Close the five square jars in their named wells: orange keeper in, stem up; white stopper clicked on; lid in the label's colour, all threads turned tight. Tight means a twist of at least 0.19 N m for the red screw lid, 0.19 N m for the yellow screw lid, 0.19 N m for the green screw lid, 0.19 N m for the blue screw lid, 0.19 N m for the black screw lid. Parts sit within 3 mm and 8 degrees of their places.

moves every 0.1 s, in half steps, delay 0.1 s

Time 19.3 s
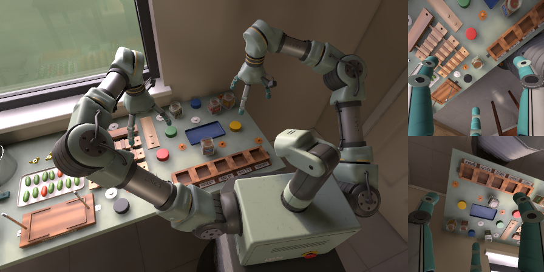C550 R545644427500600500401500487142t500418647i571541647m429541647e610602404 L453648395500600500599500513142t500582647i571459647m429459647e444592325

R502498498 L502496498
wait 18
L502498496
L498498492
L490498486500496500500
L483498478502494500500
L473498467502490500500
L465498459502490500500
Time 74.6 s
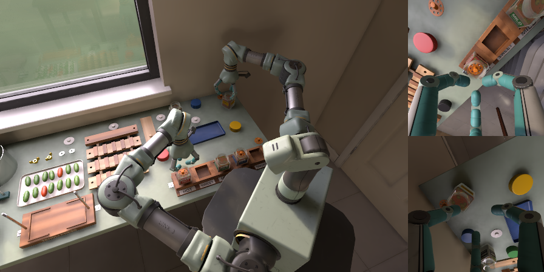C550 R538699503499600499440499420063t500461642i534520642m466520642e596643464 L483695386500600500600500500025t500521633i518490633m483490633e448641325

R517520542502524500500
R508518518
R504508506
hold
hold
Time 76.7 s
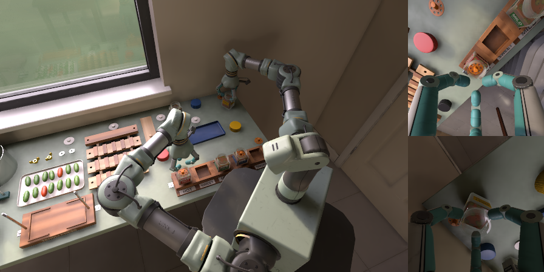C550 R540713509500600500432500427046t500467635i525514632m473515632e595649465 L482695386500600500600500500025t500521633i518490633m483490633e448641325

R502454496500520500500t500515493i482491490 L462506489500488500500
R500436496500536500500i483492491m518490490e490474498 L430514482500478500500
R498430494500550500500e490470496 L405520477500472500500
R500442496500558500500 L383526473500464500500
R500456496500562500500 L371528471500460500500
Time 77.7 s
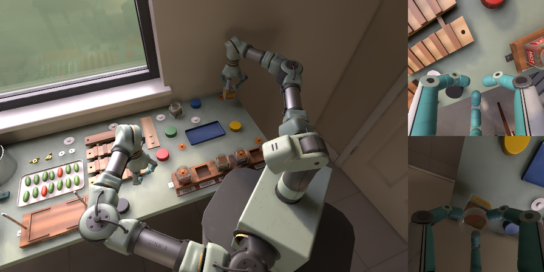C550 R540697509500600500400500492045t500467636i525514631m474514632e594643464 L437705377500600500588500547025t500521633i518490633m483490633e440649307

R500484496500530500500t500516491i483492492m517490490 L363530468502458502500
R502490498502516500500 L369528469502460502500
L383528471500464502500
R502494496 L415532480500472502500
L450534487500482502500
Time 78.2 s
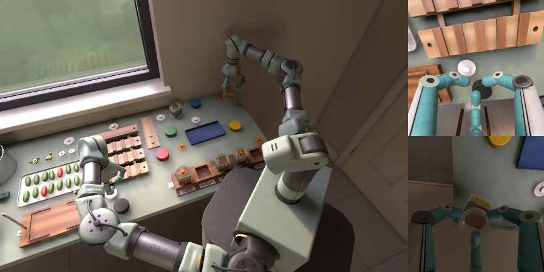C550 R540696509500600500400500507045t500467636i525514632m474514632e595643464 L409712372500600500571500571025t500521633i518490633m483490633e440653307

L480526493
L494512496
hold
hold
hold
hold
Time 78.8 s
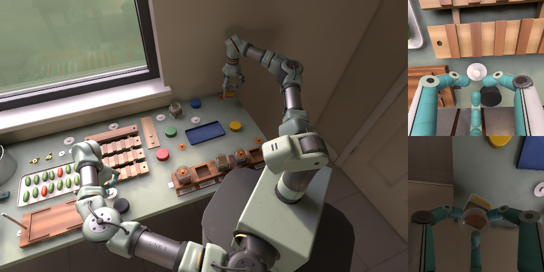C550 R540696509500600500400500506045t500467636i525514632m474514632e595643464 L407716371499600500568501573025t500521633i518490633m483490633e440655308

L504514496
L504532496502500498500t500499500i499500500m501501500
L504546496t500497499i496502498m504502498
L502548496t500499500i499500500m501500500
Rt500517490i484492492m516489491 L502540496
L502528498t500497501i497502501m503502501
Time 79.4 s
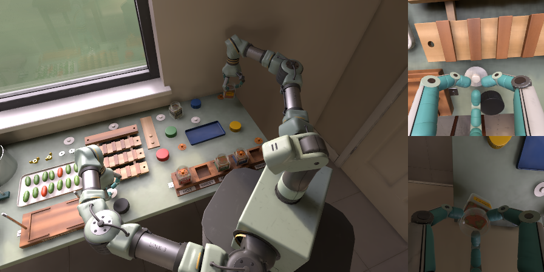C550 R540696509500600500400500506045t500467636i525514632m474514632e595643464 L407724371500600500568500573021t500519632i516491632m485491632e440661308

L502516498t500496500
Lt500495500i496503500m504503500
Lt500495500i495503500m505503500
Lt500500499i499501499m502501499
Lt500498498i496502497m504503497
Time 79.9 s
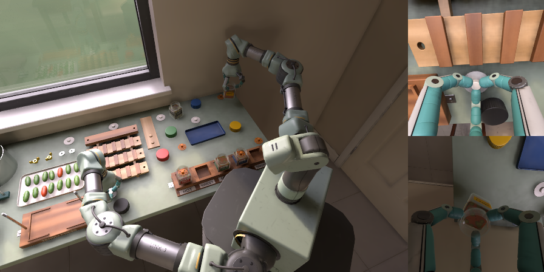C550 R540696509500600500400500506045t500467636i525514632m474514632e595643464 L407727371500600500568500573014t500515633i513493634m487493634e440662308

Lt500496496i493504494m507504494
hold
R500494494500498500500 L502496496500498500500
R495492478500492500500 L502480496
R489490456500482500500 L502460496500494500500
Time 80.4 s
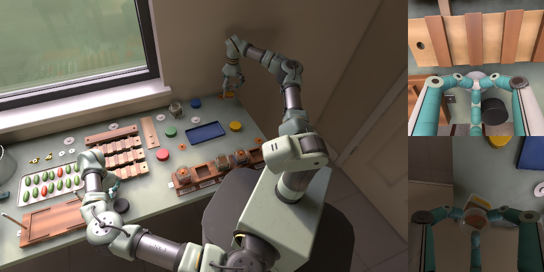C550 R540696509500600500400500505045t500467636i525514632m474514632e595643464 L407727371500600500568500574013t500515632i512493632m488493632e440662308

R480486427500468500500i485492493 L502436498500486500500
R472482405500458500500 L502426496500476500500
R469480391500452500500 L502426496500468500500
R467482387500450500500 L502438496500464500500e504476510
R467482385500448500500 L500450496500466500500
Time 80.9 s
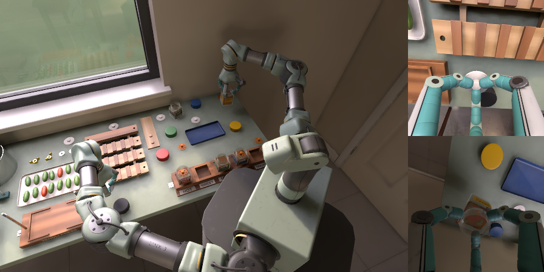C550 R533693487500600501404501471045t500467636i525514632m474514632e599642463 L407712371500600500551500586013t500515632i512493632m488493632e440654308

R465482387498448500500e486484500 L500462498500472500500
R467482387498448500500e480480499 L500476498500482500500
R467482387498448500500e476476499
R467482385500448500500
R465482385500448500500t500518489i485492494m516489492
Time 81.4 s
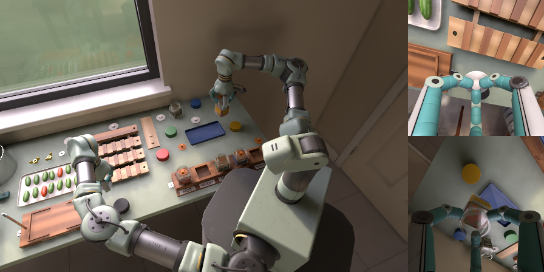C550 R526691465500600501420501439045t500467636i525514632m474514632e596639463 L407708371500600500542500591013t500515632i512493632m488493632e440652308

R467482385500448500500
R467482387498450500500 L502498496
R467482387498450500500
R467482387500448500500
R467482385500448500500
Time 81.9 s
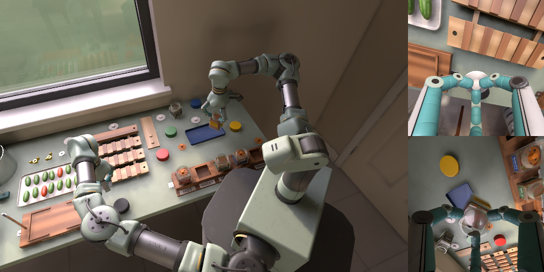C550 R519688441500600501450501414045t500468635i524515633m474514633e585633463 L407708371500600500542500591013t500515632i512493632m488493632e440652308

R467482385500448500500
R467482387498450500500e412466482
R465482387498448500500
R467484387498448500500
R467488387500448500500
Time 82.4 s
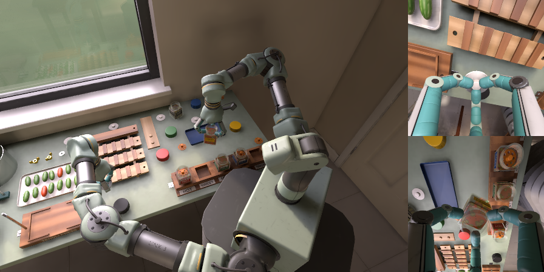C550 R511685417500600501487501401045t500468635i524515633m474514633e566626459 L407708371500600500542500591013t500515632i512493632m488493632e440652308

R469504391500450500500
R471522399500450500500
R476552415498454500500
R482574435498460500500
R489580460498472500500i486490493m517488491
